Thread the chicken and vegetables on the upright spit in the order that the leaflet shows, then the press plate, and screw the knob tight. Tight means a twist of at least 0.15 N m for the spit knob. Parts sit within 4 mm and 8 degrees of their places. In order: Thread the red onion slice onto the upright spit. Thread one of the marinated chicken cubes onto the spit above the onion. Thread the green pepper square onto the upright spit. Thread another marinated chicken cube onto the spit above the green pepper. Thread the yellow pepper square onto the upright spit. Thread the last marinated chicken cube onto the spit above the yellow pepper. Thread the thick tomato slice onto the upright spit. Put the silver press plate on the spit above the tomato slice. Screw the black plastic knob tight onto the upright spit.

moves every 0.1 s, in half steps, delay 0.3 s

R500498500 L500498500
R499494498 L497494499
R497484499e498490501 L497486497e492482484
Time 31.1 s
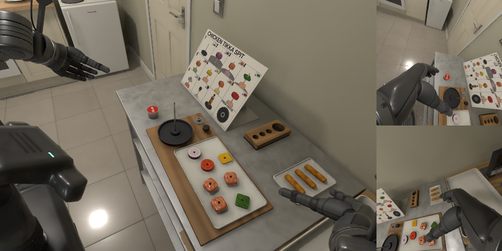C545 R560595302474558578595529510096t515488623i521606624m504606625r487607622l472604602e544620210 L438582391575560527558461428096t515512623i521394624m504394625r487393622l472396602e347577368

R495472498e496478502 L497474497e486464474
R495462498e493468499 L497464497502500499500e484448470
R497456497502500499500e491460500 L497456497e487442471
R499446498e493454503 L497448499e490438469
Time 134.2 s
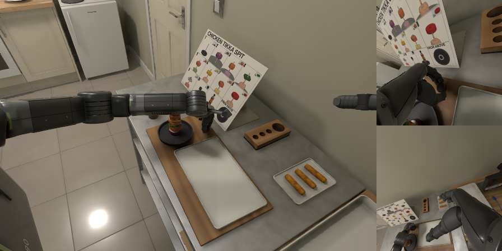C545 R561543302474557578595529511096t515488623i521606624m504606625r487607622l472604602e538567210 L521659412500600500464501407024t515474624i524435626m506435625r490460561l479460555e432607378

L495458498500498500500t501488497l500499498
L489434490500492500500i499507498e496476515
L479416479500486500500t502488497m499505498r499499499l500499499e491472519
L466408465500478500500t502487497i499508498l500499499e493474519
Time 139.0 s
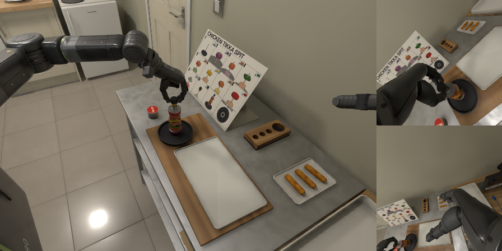C545 R561543302474558578595529510096t515488623i521606624m504606625r487607622l472604602e538567210 L489620407500600501401500488023t516474624i524435625m506436625r490457556l478458551e387577400

L496502500500594500500
L496500500501600502500
L496502500499602503500e608490481
L496502500499600503500
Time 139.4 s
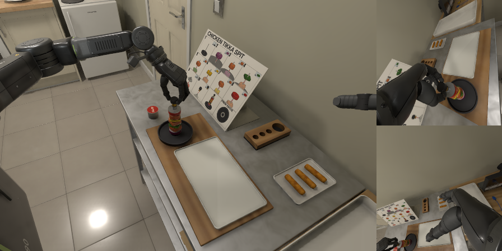C545 R561543302474558578595529511096t515488623i521606624m504606625r487607622l472604602e538567210 L490620407501600501414500552023t516473624i524435625m506435625r490457556l478458551e397580399

L496500500499588503500
L496500500499570503500t500491498i498510497m500504498
L494500501501538502500
L494500501501514502500
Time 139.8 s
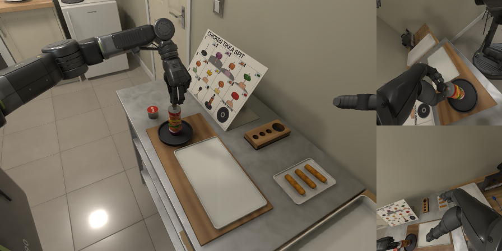C545 R561543302474558578595529510096t515488623i521606624m504606625r487607622l472604602e538567210 L490620407501600500468500595023t515473624i524435625m506435625r490457556l478458551e419578394

hold
hold
L496500500501496502500t501494499i499506499m500502500e499492503
L497498499501490502500t500499500i500502500m500501500
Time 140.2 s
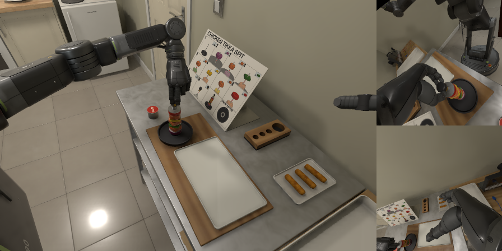C545 R561543302474557578595529511096t515488623i521606624m504606625r487607622l472604602e538567210 L490620407501600500485500599023t515473624i524435625m506435625r490457556l478458551e425576392

L497498499501466502500t500501500i500499500m500499500
L497500499498440501500t500501500i500499500m500499500
L496500502500416500500t500502500i500498500m500498500
L496498500500400500500t501502500i500497500m500497500e388510530
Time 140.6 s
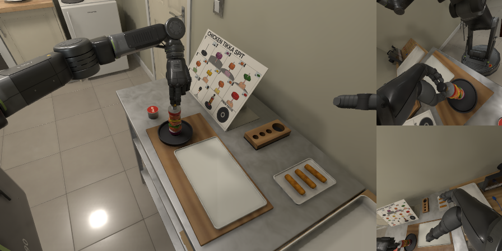C545 R561543302474557578595529511096t515488623i521606624m504606625r487607622l472604602e538567210 L490620407500600501474499597025t514475624i524434626m506435625r490457556l478458551e421576393

L495496498499394498500t501505500i499493500m500493500r500501502l500501501
L497496497498396496500i499493499r501503503l501503503
L498496496498404496500t500503500i500496500r500502506l500501504e431484508
L501496497499410498500r500501504l500501503
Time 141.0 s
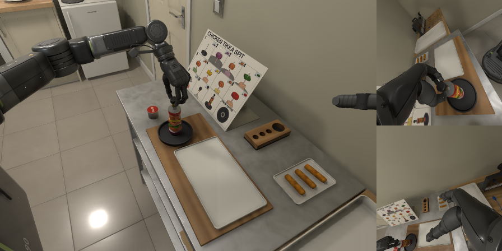C545 R560543302474558578595529511096t515488623i521606624m504606625r487607622l472604602e538567210 L489621407499600501419499559032t515477624i524430626m506431625r490458556l478458551e399578399

L499496498499416498500r500500503l500499504
L499498498499416498500r500500502l501501504
L499498498500414500500r500500502l501501504
L499498498500410500500r500500502
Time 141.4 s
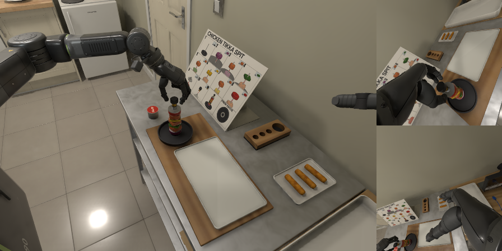C545 R561543302474558578595529511096t515488623i521606624m504606625r487607622l472604602e538567210 L489620407500600500400500496039t515480624i524426626m506427625r490460562l478460555e388575400

L499498498500406500500r500500502
L499498498500400500500r500500502
L500496500500396500500
L500498500500394500500
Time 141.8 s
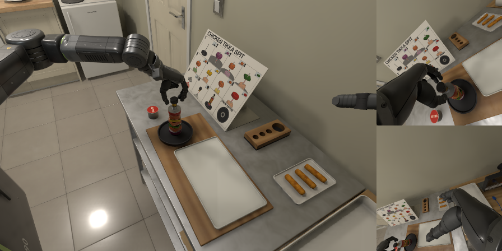C545 R560543302474558578595529511096t515488623i521606624m504606625r487607622l472604602e538567210 L489621407500600500423500437039t515480624i524426626m506427625r490460564l479461559e391573400

L499498498501392502500e599498480
L497498497501394502500
L497498497499396503500t500498500i500503500m500502500e592480470
Re499498498 L497500497499404503500m500501500e584462467
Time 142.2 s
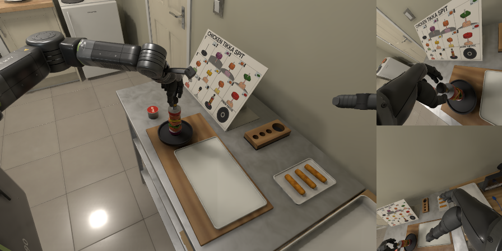C545 R561543302474558578595529510096t515488623i521606624m504606625r487607622l472604602e538567210 L490620407501600500489500401039t515480624i524426626m506427625r490460566l479461559e408574398

L497496499499416503500t500493499i499504499m500503499r500499499l500500499e573456466
L496496500499448503500t500501500i500501500m501500500r500500501l501500500
L496496500500480500500t500497500i500503500m500502500r500499500l500500499
L495500498500496500500t500501500i500499500m500500501r500500501l500500501
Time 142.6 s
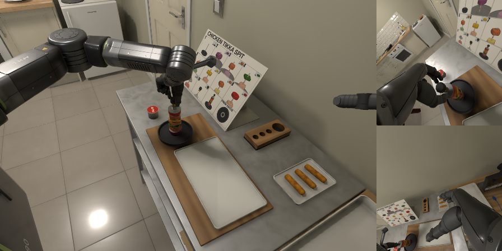C545 R561543302474558578595529511096t515488623i521606624m504606625r487607622l472604602e538567210 L490621407500600500554500416034t515478624i524429625m506428625r490460565l479461559e425568392

Lt500497500i500501500m500501500
Lt500500501i500501500m500501500
L498498501t500496500i500505500m500505500
Lt500496500i500505500m500505500
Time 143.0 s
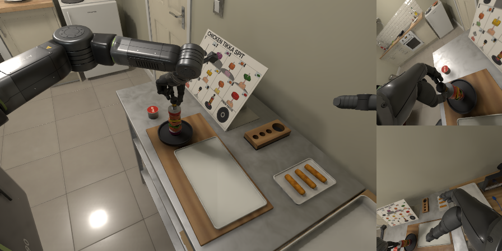C545 R561543302474558578595529511096t515488623i521606624m504606625r487607622l472604602e538567210 L489620407500600500562500422032t515476624i524430625m506429625r490460566l479461560e427567391

Lt500495500i500505500m500505500
Lt500498500i500501500m500501500
Lt501494499i499503499m500502499r500500499l500500499
Lt501489497i499504498m500504498r500500497l501500497
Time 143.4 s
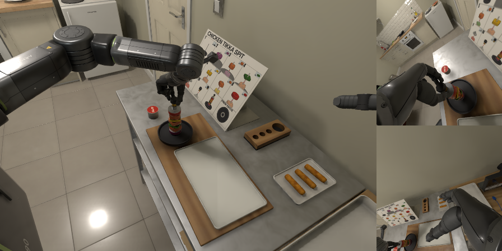C545 R561543302474557578595529511096t515488623i521606624m504606625r487607622l472604602e538567210 L489620407500600500562500421025t515474625i524434626m506433626r490460566l479461560e427567391

L497498499500502500500t501488497i499505499m500505498e504492498
L498498501500524500500t501487497i499507499m500506498r500500497l501499497e485472505
L496498502500554500500t501488497r500500497l501500497
L496498502500580500500r500500497e437476525
L496498502500598500500r500500497l500500498
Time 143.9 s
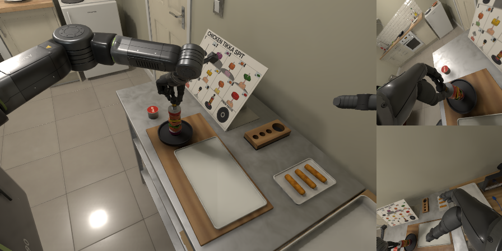C545 R561543302474558578595529511096t515488623i521606624m504606625r487607622l472604602e538567210 L490620407500600500557500418024t515472624i523434626m506434625r490460563l479461557e426565391

L496498500500604500500
L498498501499604498500r500499497l500500498
L498498501499604498500
L497498499500606500500l500499498
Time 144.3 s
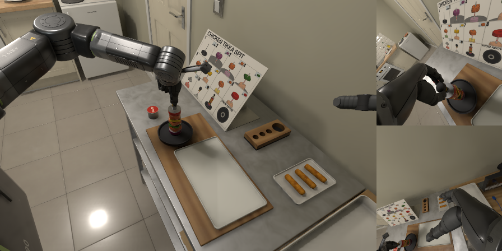C545 R561543302474557578595529511096t515488623i521606624m504606625r487607622l472604602e538567210 L489620407500600501493501400023t516473625i523435626m506434625r490460560l479460554e410562397

L497498499500602500500t500487497r499499498e425512509
L498498501499596498500
L498498501499590498500
L498498501499584498500r500498499l500499499
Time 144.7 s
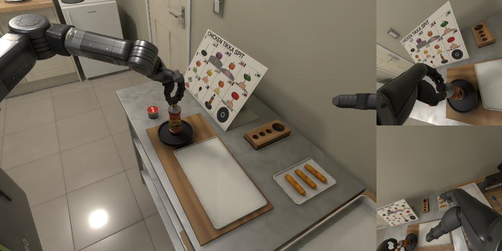C545 R560543302474558578595529511096t515488623i521606624m504606625r487607622l472604602e538567210 L489620407499600501426500432023t516473625i523435626m506434625r490459557l479460552e393564400

L498498501500580500500
L498498501498578501500e509516500
L498498501497578499500e526512499
L498498501497580499500
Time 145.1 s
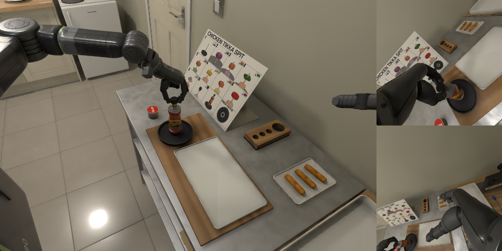C545 R560543302474558578595529511096t515488623i521606624m504606625r487607622l472604602e538567210 L489620407500600501401500489023t515473625i523435626m506434625r490457556l478459551e387567400

L498498501500588500500
L498498501500598500500
L500498500498602501500e607510483
L500498500498602501500
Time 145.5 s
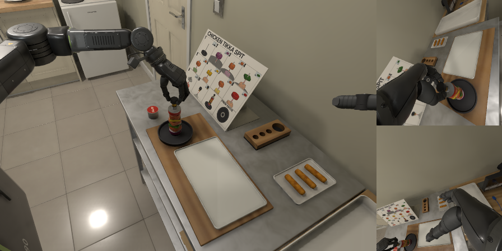C545 R561543302474558578595529510096t515488623i521606624m504606625r487607622l472604602e538567210 L489620407500600501412500547023t516473625i524434626m506434625r490457556l478459551e395571400

L499498498498594501500
L499498498499578503500t498489497i499508498
L498498496499546503500
hold
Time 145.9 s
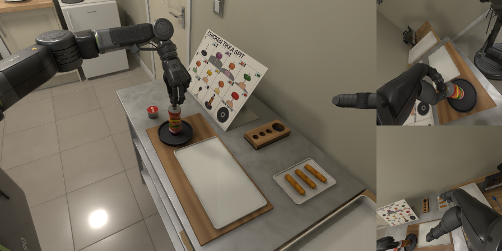C545 R561543302474558577595529511096t515488623i521606624m504606625r487607622l472604602e538567210 L489620407501600500464500593023t517472625i524434626m506434625r490457556l478459551e417573395

L497498497500504500500
hold
hold
hold
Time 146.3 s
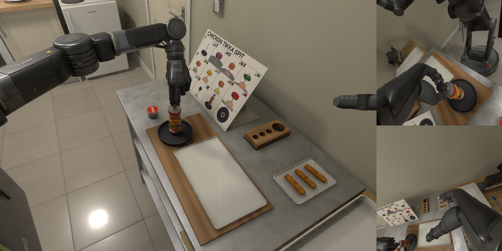C545 R561543302474558578595529511096t515488623i521606624m504606625r487607622l472604602e538567210 L489620407501600500484500599023t516473625i524435626m506434625r490457556l478459551e425572392

hold
L499498498500498500500t499494499i500503499m500502500
L499498498500492500500t500499500i500499500m500500501
L497498499500466500500t500501500m500499500
L497500499500438500500t500501500i500498500m500498500e425502533
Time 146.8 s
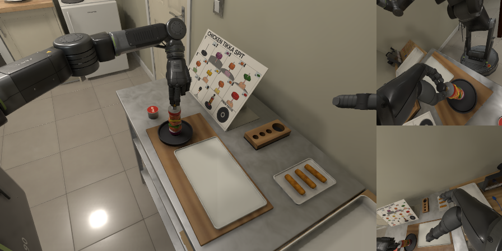C545 R561543302474558578595529511096t515488623i521606624m504606625r487607622l472604602e538567209 L489620407500600500484500599024t516473625i524435626m506434625r490457556l478459551e425572392

L496500502500416500500t500502500i500498500m500497499
L496498500500402500500t500502500i500497500m500497500e393494530
L495496498499398498500t500506500i499493500m500493500r500502504l500501503
Re500500500 L497496497498400496500m500495500r500501503e408478512
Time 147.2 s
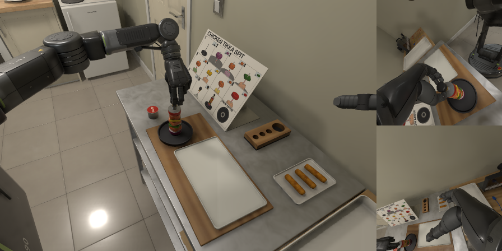C545 R561543302474558578595529511096t515488623i521606624m504606625r487607622l472604602e538567210 L490621407499600501447499585028t515475625i524432626m506432625r490457556l478459551e411573397

L499496498498406496500t500503500r500502507l501502506
L499496498499416498500r500500504l501501504e452466500
L499500498500422500500i500500499r500500504
L499498498500424500500r500500502l500500502
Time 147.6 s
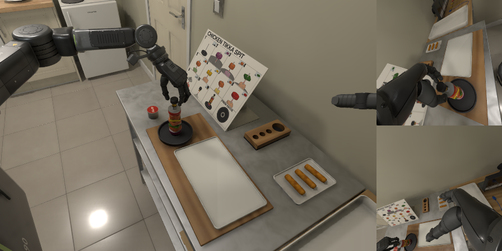C545 R560543302474558578595529511096t515488623i521606624m504606625r487607622l472604602e538567210 L489620407500600500404500529040t515480625i523426626m506426625r490458560l478460554e392568400

L499496498501424497500r500500502e498464496
L497496499501422497500l500500502
L499496498500418500500r500501501e527476496
L499498498498414501500r500501501
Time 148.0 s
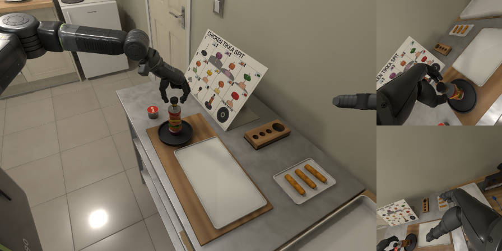C545 R561543302474558578595529511096t515488623i521606624m504606625r487607622l472604602e538567210 L489620407500600500406500467040t515480625i523426625m506426625r490459564l478461558e388562400

L500498500500408500500r500501501e558480493
L500498500500400500500
L500498500501392502500
L497500499501392502500e597494477
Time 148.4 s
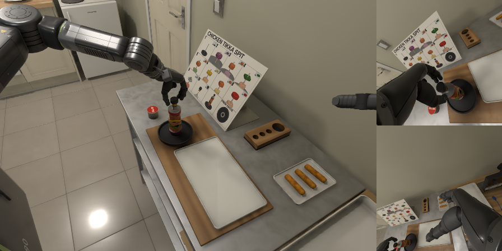C545 R561543302474558578595529511096t515488623i521606624m504606625r487607622l472604602e538567210 L489620407501600500445500417040t515480625i523426625m506426625r490460565l478461559e396557399

L497498497501392502500
L497498497498396501500t500497499i500501500m500502500
L497500497498406501500t500496499i501500500m500501500e581514469
L497500497499418503500t500492499i500502500m500503499r500500499l501500499e571506467
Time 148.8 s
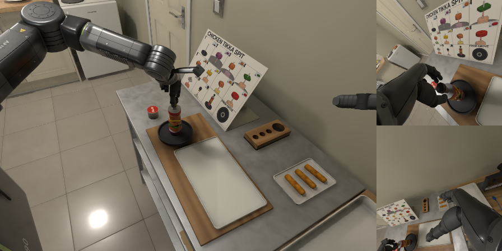C545 R561543302474558578595529511096t515488623i521606624m504606625r487607622l472604602e538567210 L490620407501600501509501400040t515480625i523426625m506426625r490460566l478461559e414556395

L497498497499450503500t500499500i500503500m500502500r500500501l501500500
Lt500498500i500501500m500502500r500500501
Lt500503500r500500501
Lt500499500i500501500
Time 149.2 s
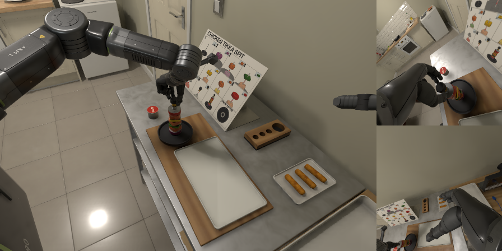C545 R561543302474558578595529510096t515488623i521606624m504606625r487607622l472604602e538567210 L490620407500600500561500421031t515474624i524428625m506429625r490460565l479461559e428558389

Lt500494499i500503500m500502499r500500498l500500499
Lt500497500m500504500r499500500l500500501
Lt500500501i500504500r500500501
Lt500503501i500504501m500504501r500500501l500500501
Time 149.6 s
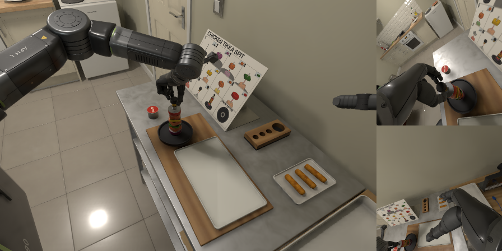C545 R561543302474558578595529511096t515488623i521606624m504606625r487607622l472604602e538567210 L489620407500600500562500421030t515474624i524429625m506430625r490460566l479461559e428558389

Li500504500m500499500
L496498502500502500500i500505500
L498498501499526498500t500494499i500502499m500502499r500500499l500500499
L497498499499556498500t501490498i499503499m500505499r500500497l500500498e459480517
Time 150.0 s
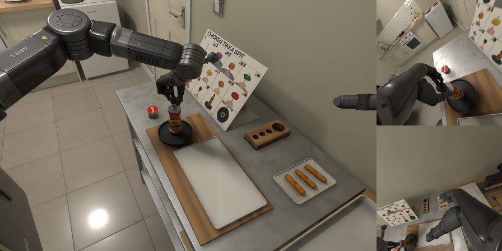C545 R561543302474557578595529511096t515488623i521606624m504606625r487607622l472604602e538567210 L489620407500600500562500421027t515475625i524433626m506433626r490460566l479461560e428558389

L497498499500584500500t501490498l501500497
L496498500502598499500t500492498i499504499m500504499r500500497
L496498500500604500500t499492498m500505499r500500497l501500497
L496498502500604500500t499491498i500505499r500500497e406498526
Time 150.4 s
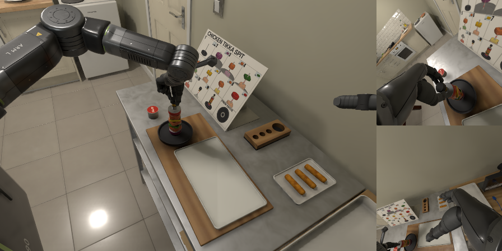C545 R561543302474557578595529511096t515488623i521606624m504606625r487607622l472604602e538567210 L490620407500600500530500404024t516473624i523434625m506433625r490460564l479461558e420555392

L498498501499606498500t499490497m500506498r500500497l500500498
L496498500499606498500t499489497r500500497l500500498
L496498502499600498500l500500498e425514510
L498498501499590498500r500499497l500499498e449502504
